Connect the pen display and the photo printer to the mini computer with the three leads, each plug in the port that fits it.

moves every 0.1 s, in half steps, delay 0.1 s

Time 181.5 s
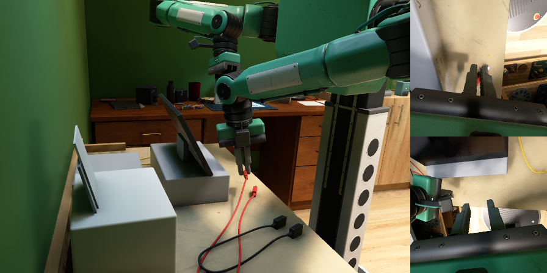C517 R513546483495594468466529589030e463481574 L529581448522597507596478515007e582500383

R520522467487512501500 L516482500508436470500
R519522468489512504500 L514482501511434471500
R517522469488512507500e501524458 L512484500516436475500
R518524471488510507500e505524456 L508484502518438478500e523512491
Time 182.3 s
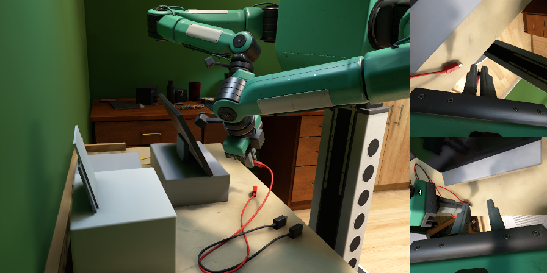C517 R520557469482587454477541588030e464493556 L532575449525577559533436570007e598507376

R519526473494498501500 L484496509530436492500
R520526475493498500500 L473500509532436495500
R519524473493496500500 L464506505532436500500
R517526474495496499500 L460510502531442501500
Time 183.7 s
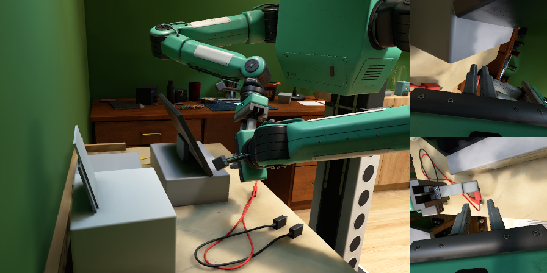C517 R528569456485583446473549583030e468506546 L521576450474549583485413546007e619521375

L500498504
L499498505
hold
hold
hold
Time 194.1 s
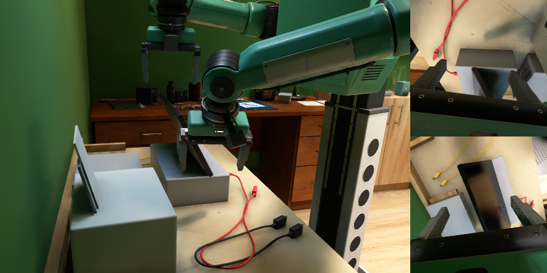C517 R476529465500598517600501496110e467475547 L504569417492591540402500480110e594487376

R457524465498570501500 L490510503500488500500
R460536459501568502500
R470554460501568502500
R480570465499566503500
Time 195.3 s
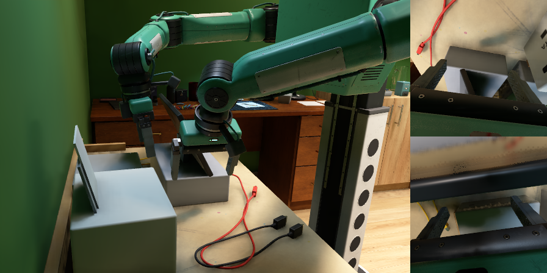C517 R467570449515599504528500404110e470498538 L501571417489591539404500473110e593488376

R501498502
R501498502
R501500502 L501500502
R504508502 L500506507
R508518502 L499516514
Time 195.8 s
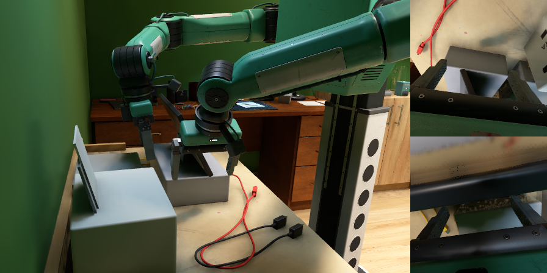C517 R467571449515599504527500404110e470499538 L501571417489591539404500473110e593488376

R508530502501498502500 L498526520e482510508
R508536502 L498530520
R509534504500500500500 L497530518
R510528506 L499526519
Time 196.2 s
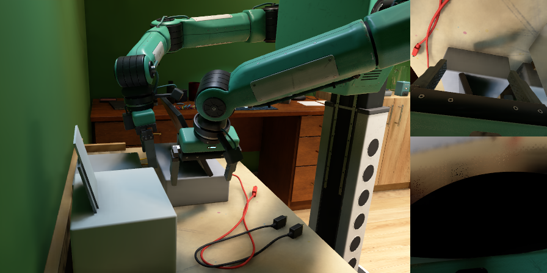C517 R468578449515599505528501404110e471503537 L500577421489591539404500473110e590490378

R512516509 L504516519
R516504512 L508504518
R519500517 L514500520
R527500523 L516498528
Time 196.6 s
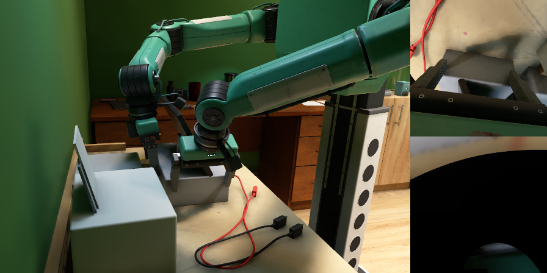C517 R470581450514599504527500404110e470503539 L501580423489592539404500472110e590491378

R534498527 L519494533
R540496525 L520492535
R537496525 L516492532
R532498519 L512496528
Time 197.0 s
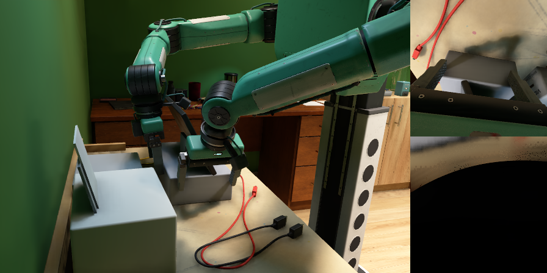C517 R473581454512599504527500404110e468502543 L505580426489592538404500472110e591489377

R526500513 L506498522503500501500
hold
hold
hold
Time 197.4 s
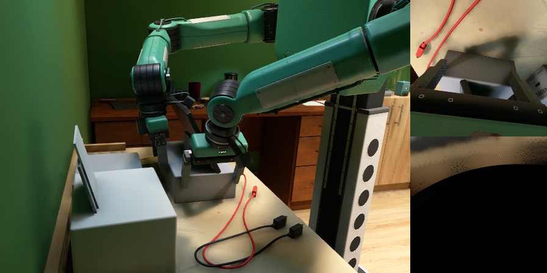C517 R474581456513599504527501404110e468503544 L506580428489592538404500472110e591489377

hold
hold
R505496501 L502494503
R498488501 L504488495
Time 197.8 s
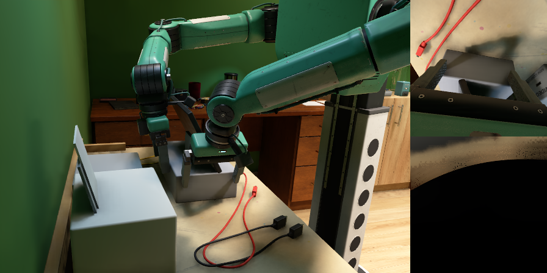C517 R475581456513599504527501404110e468503544 L506580428489592539404500472110e592490377

R491470501 L509474483500504500500
R485456497 L515462473497506499500
R486456496 L530466471495518499500
R493466500 L544478472490532499460
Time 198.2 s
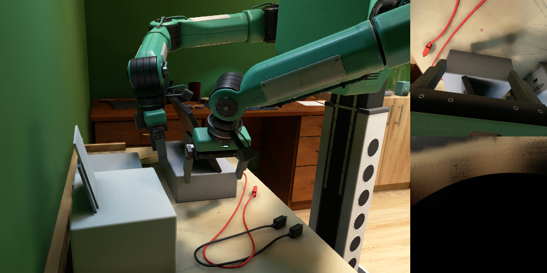C517 R473574455515599505528500404110e468500543 L509575424490592538403500476110e596486375

R497480502 L560494472483548498460
L572508472478558499460
L576516472478562501460e518486494
R501498502e501506495 L576516472477564504464e527484491
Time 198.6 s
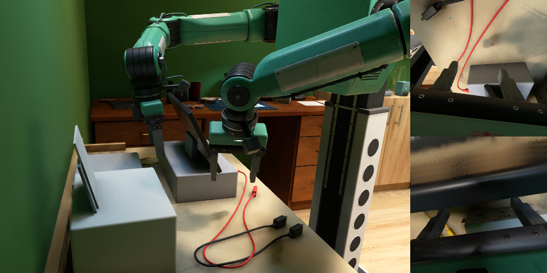C517 R472571455515599505528500404110e468498543 L522575418503596527401499513055e602483373

L572514472479562508500e534488492
L568514474482558508500e541492490
L564510475483558510500
L560512477483556510500
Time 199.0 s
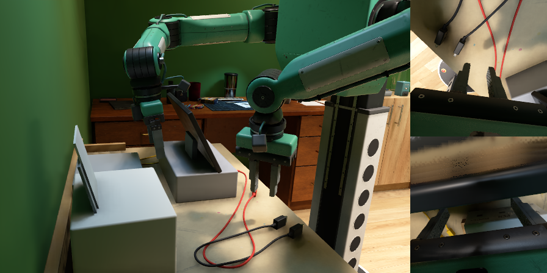C517 R472571455515599505528500404110e468499544 L537578411505599509418499557030e611480371

L546510483486542508500
R501498502 L529504490492526507500e528508496
L512500497498512504500e517514497
hold
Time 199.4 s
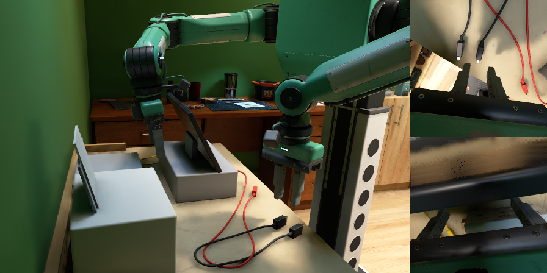C517 R472571455515599505528500404110e468498543 L546580407500600500437500577030e619481369

hold
hold
hold
hold
L501506502
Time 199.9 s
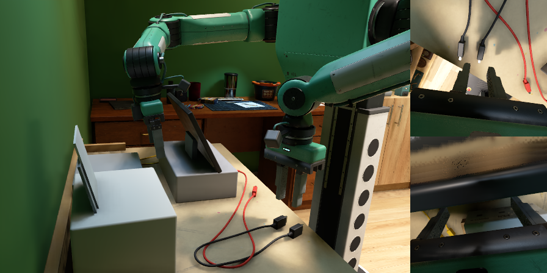C517 R472571455515599505528500404110e468499543 L546580407500600500437500578030e619482369

L499514503
L499526503499498498500
L499534503
L499536503
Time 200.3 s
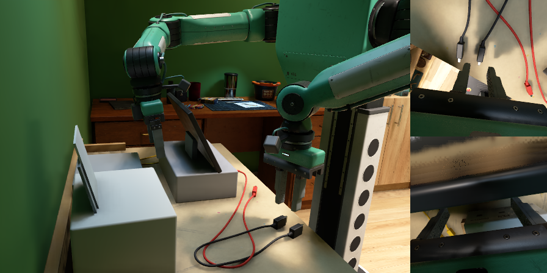C517 R472571455515599505528500404110e468499543 L546585407501600500436500577030e617485370

L499534503
L499522503
L501512502
L501504502
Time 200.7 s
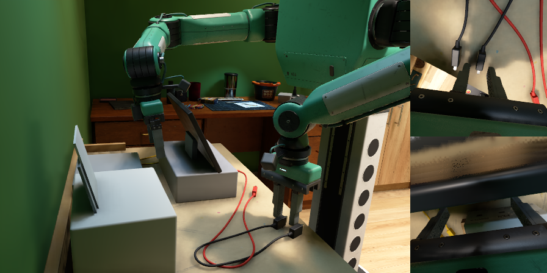C517 R472571455515599505528500404110e468499543 L545591408501600500436500577030e615488370

hold
hold
L502498503500500500470
hold
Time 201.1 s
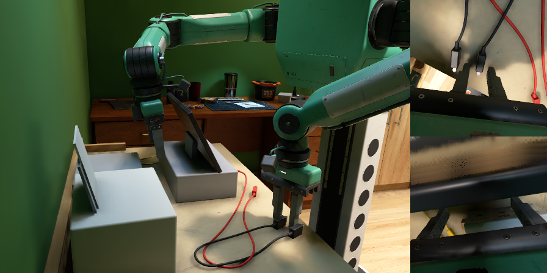C517 R472571455515599505528500404110e468499543 L545592408501600500436500577022e615488370

hold
hold
hold
hold
R503486498 L501488502
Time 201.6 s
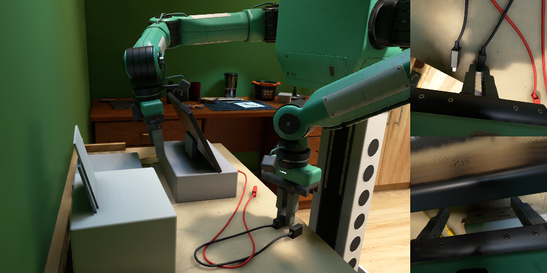C517 R472571455515599505528500404110e468499543 L546592408501600500436500577011e615488370

R509472492497502499500 L498476501498498501500e498486501
R518450483495504499500 L496466500496490498500e488478503
R521434476493504500500 L491462501493480492500
R523424473493504500500 L485468497488462486500
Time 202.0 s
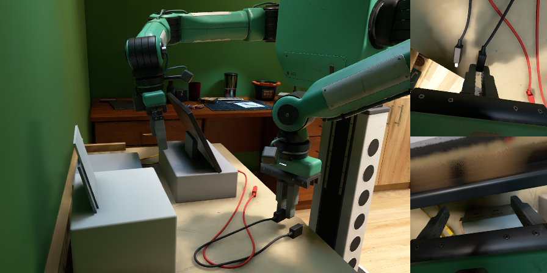C517 R475561451515599501526497403110e468494542 L545586407503600498430504572011e614484370

R525424472493506500500 L478476494485446481500
R524422470492506498500 L475482496485440478500
R526420469492506498500 L474484499487438477500e427496521
R533424469490506499500 L477484500489436474500e432496523
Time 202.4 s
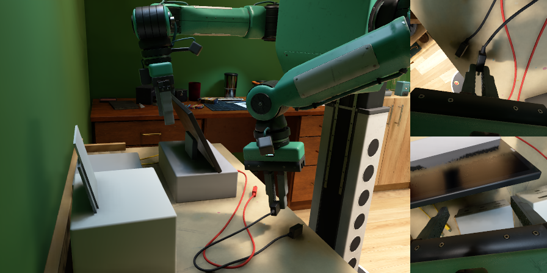C517 R480544444516599495521491403110e469487539 L539582406521597493409522535011e600482374

R541436472488508500500 L477482500494436473500
R554460473486512499500 L476482502497438474500
R566482474483516498500 L474480503498438473500
R571506475478518499500 L476484507503436473500
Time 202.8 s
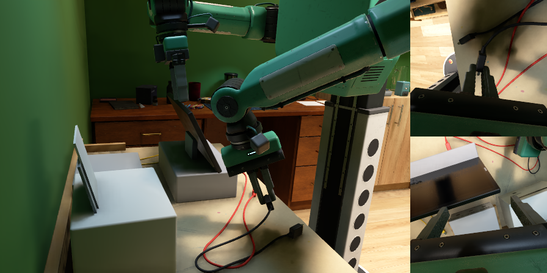C517 R491535437515597483513481403110e469484538 L534579406542591506410542489011e589484378

R572520472472520500500 L470482508508436474500
R565538465466524501500 L470484508511436475500
R556550461464526502500 L470482508512438477500
R551556457464528502500 L468482509516436479500
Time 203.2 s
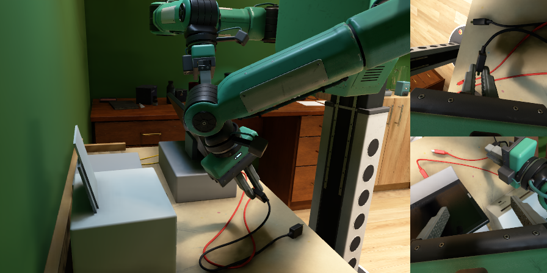C517 R505543429509591459496459409110e469490539 L527575407549580535435560454011e584490381

R550554455468528505500 L467482510520436482500
R550552455477526504500 L466484508521440484500
R552550454484524505500e528544449 L467482507518444487500
R547548457489522504500e534540443 L473486506514458492500
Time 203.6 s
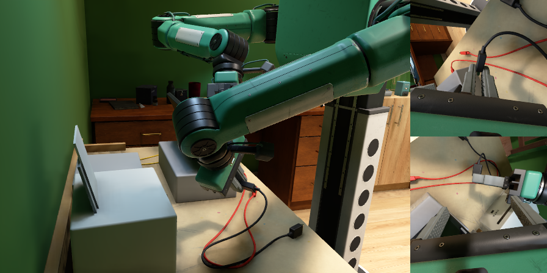C517 R516555418496582443481443420110e473500530 L519571409535567566468575441011e585496380

R544542461489522504500 L482490506510472494500
R531530473492516502500 L493496504505486497500
R519518485495510503500
R509506495
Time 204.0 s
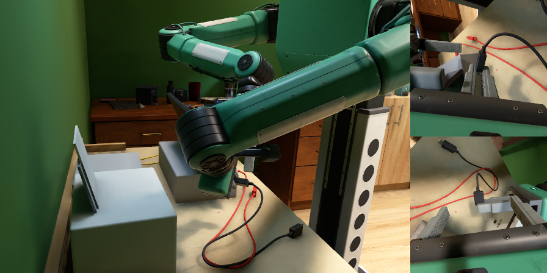C517 R523563411487578439473438426110e480508521 L517570409528562573478578442011e586498380

hold
L502496503500500500500
R501498502
L501498502
hold
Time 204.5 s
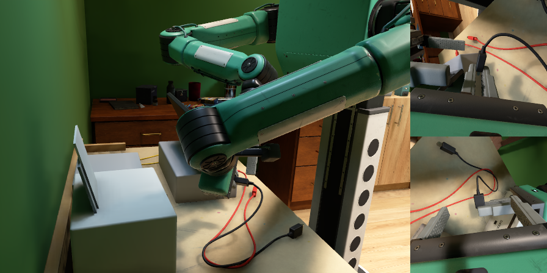C517 R523563411486578439473438427110e480509521 L517570409528562573478578442011e587498380

R500500500
R498504497499502498500
R498512492
R497522483501502497500
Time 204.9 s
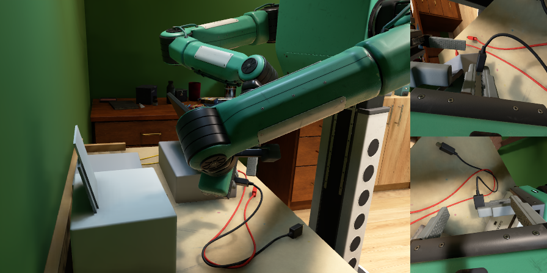C517 R523564410486578439472438427110e481510520 L517570409528562573478578442011e587498380

R498526480
R496524481e512512489
R496518486e510506490
R499512491e508506493
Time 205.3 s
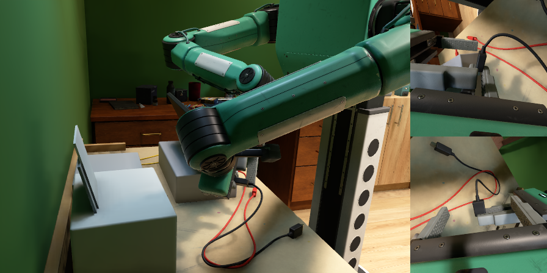C517 R522570405487578439471438427110e483512517 L517570409528562573478578442011e586497380

R499506498e504504495
hold
hold
R501498502500500500460
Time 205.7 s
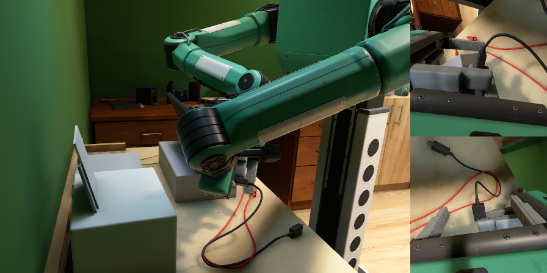C517 R522571404487578439471438427110e484513517 L517570409528562573478578442011e586498380

R501498502500500500460
R502498503500500500460
R500496504500500500460
R499496503498500501460
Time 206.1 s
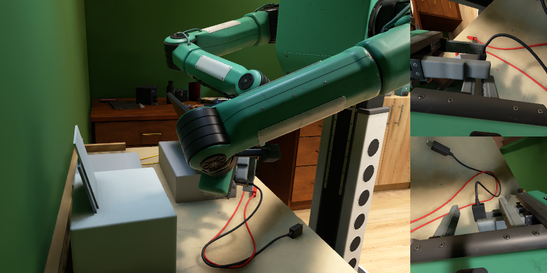C517 R522571404487579439471439427060e484513517 L517570409528562573478578442011e586498380

R501498502498500501460
R502500503499500498470
hold
R499498503500500500500
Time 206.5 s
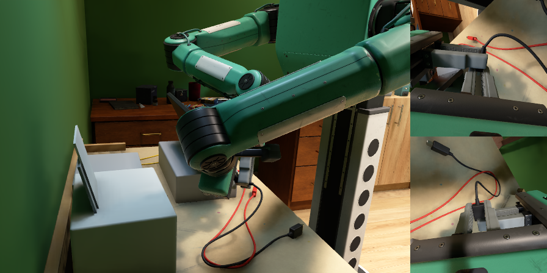C517 R522571404487578439471438427020e484513517 L517570409528562573478578442011e586498380

hold
R501498502
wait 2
L500498504500500500517
hold
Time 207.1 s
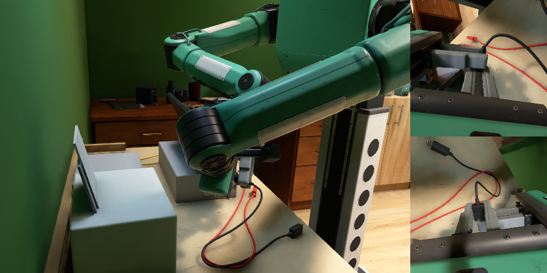C517 R522571404487578439471438427020e484513517 L517570409528562573478579442021e586498380

hold
hold
L501494497
L497486490
R498490504503502498500 L492474479
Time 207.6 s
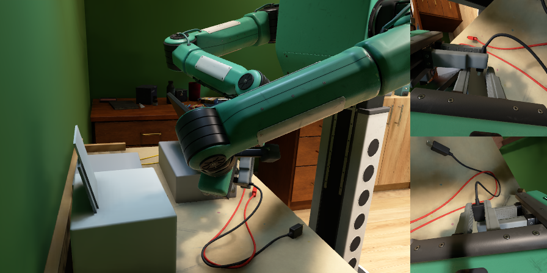C517 R522571404487578439471438427020e484513517 L517570408528562574478579442028e586497380

R492480502510504494500 L490462467
R475462501518504492500 L497450458
R454442501530506487500 L511440459
R427436510533506485500 L533434458
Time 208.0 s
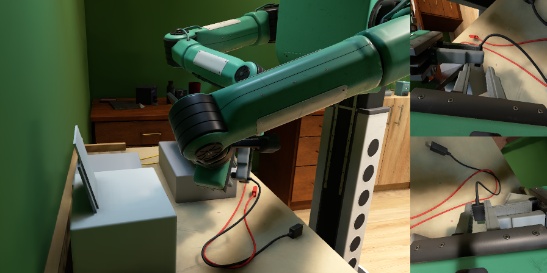C517 R520565403491585448467448421020e484505514 L514561401527562574478579442028e586493380

R399440517528504488500 L559432462
R416452518525488490500 L546438480
R419468524524472493500 L532454488
R425490527522458494500 L519474496
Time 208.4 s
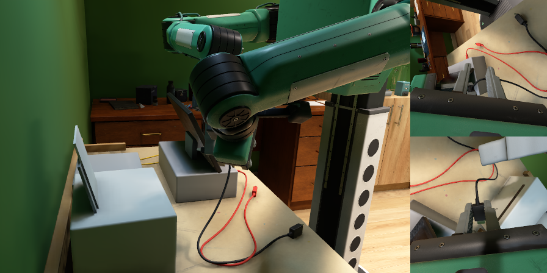C517 R501554406500594467467469411020e482498516 L523548394527562573478578442028e596486375

R427508530521446497500
R439524538521446500500
R450532545519452501500 L501498502
R462538550515460503500
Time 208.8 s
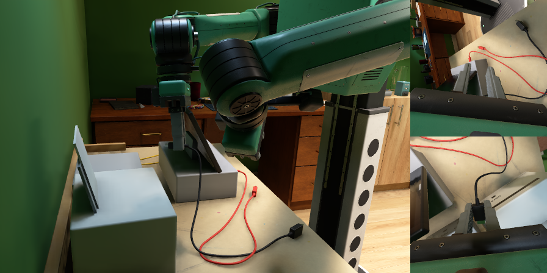C517 R486557413512598485502484401020e482499515 L525546393528562573478578442028e597486375

R471544554513466506500
R472546555511472507500
R473544553513474506500
R478536545510478506500
